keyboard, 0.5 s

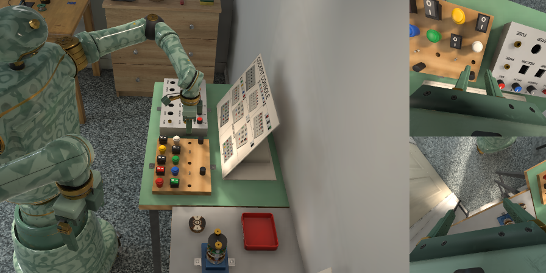R -223 709 473, 0 100 0, 26 0 97, 110. L -9 895 1022, 0 100 2, -3 -2 100, 33. Base. Camera 969, 4 68 73, 100 -5 0

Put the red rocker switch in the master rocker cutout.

L> a54 s104
